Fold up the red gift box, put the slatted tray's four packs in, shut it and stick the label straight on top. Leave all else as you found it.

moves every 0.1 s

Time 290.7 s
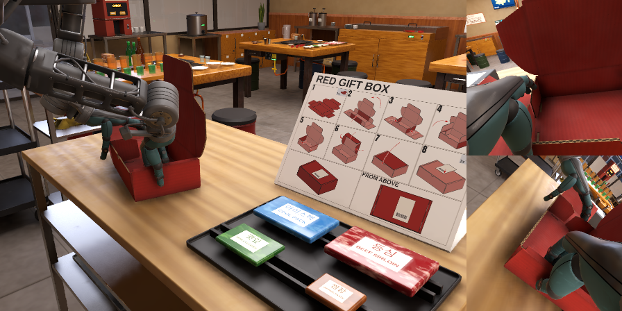C522 R455599464514599499454507588004t515539624i523557623m505557622r490544556e387511420 L423596508537590478429512430096t477512612i521371607m504370608r487370605e361543588

hold
Lt499500499
hold
R496505500502501503500t503530485i499497499m500498499
R496503500506501505500t502524489i500501500m500501501 Lt499500499
R497501499510501507500t502520492i500503501m501504502
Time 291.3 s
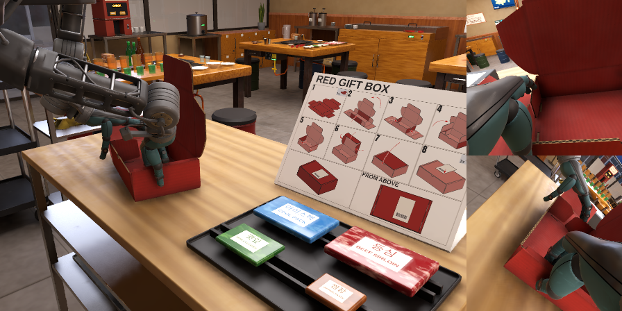C522 R455599464513599500454506588004t515538624i522558623m505557622r490544556e388511420 L423596508537590478429512430096t476512611i521371607m504370608r487370605e361543588

R498499498512500508500t501517494i501504502m501505502r500499499 Lt498500498
R499498498512500508500t501515495i501503501
R500502498508500506500t500513495
R499506500t500511496
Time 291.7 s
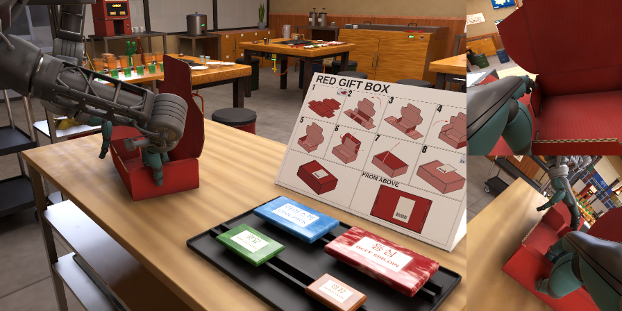C522 R454598464504599517453487587012t515537624i524564625m506564625r490544556e391513420 L423596508537590478429512430096t473512609i521370607m504370608r487370605e361543588

R499510500 Lt499501499
R499513500499501501500t500511497i500499500 Lt498502498
R499514500494502499500t500509497i499498499 Lt498502498
R498514501489503497500
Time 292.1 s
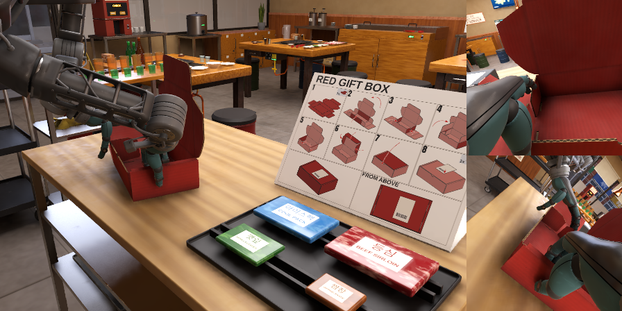C522 R454598464506599515452490587013t516537625i524565625m507564625r490544555e390513420 L423596508537590478429512430096t472514607i521370607m504370608r487370605e361543588

R498515502486503496500r500499501
R497515502486503496500t500508498i500499500
R498514501491502498500r500500503
hold
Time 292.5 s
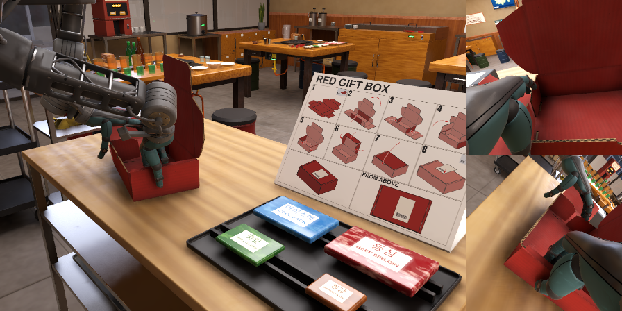C522 R455600464515599498455509589012t516537624i523564624m506563624r490543552e387510420 L423596508537590478429512430096t471514606i521370607m504370608r487370605e361543588

R498511499
Rt500507498r500500505
Rt500511496i500498499m500498499
R497508500500502503500t501521491i499493498m499494497r500500506
R497506500501502503500t503532485i498487496m499488495r500500505
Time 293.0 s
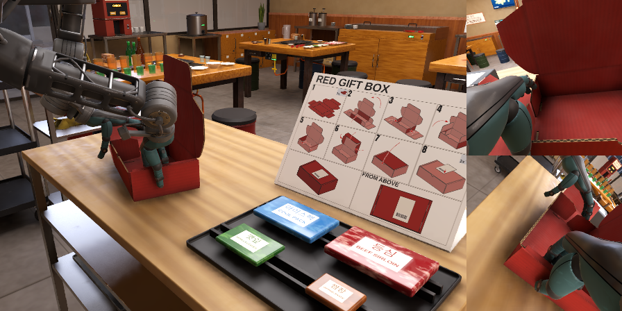C522 R455599464515599497456509589010t516538624i523563624m506563624r490543553e386510420 L424596508537590478429512430096t471514606i521370607m504370608r487370605e361543588

R497504500502502503500t504533483i498487496m499488495r500500504
R497503501502501504500t504533483i499487496r500500503
Rt504533483r500500502
R497503502i499492497
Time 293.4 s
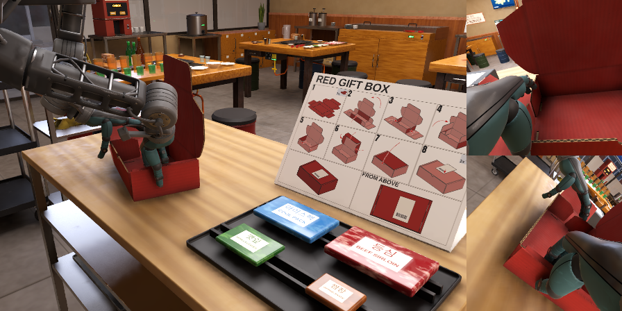C522 R455599464514599500456506590004t516538624i523557623m506557622r490543554e387511420 L424596508537590478429512430096t471514606i521370607m504370608r487370605e361543588

hold
Rt504534482
Rr500500501
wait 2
R497501501505500504500
R498499500509500506500
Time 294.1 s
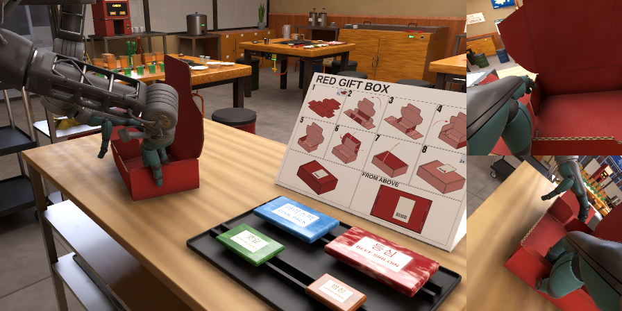C522 R454599464512599504455502589004t516538624i522557623m506557622r490544555e387511420 L423596508537590478429512430096t471514606i521370607m504370608r487370605e361543588

R499497498511500507500
R500497498510500507500m500494497
R500501498507500506500
R500506499
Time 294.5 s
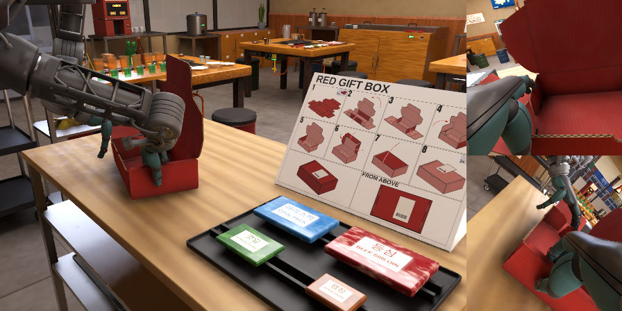C522 R454598464506599515454489588004t516538625i522557623m506557622r489545557e389512420 L423596508537590478429512430096t471514606i522370607m504370608r487370605e361543588

R500510500
R501512500499502502500i499493497m500495497
R500512501495503500500m500494497
R500513502490503499500t504534482
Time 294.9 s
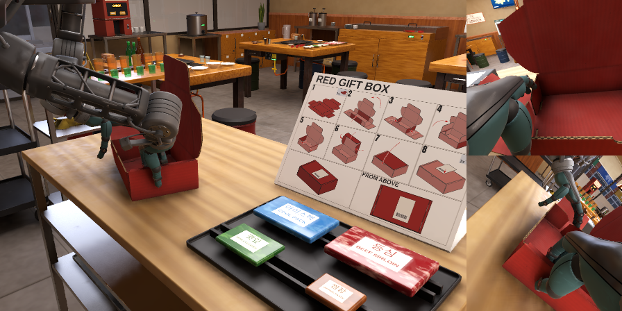C522 R454599464510599511454495589004t516538624i522557623m506557622r490544556e388512420 L423596508537590477429512430096t471514606i521370607m504370608r487370605e361543588

R499513502488503498500i499492497
R499513503488503498500
R499513502493503499500
R499512502497502501500
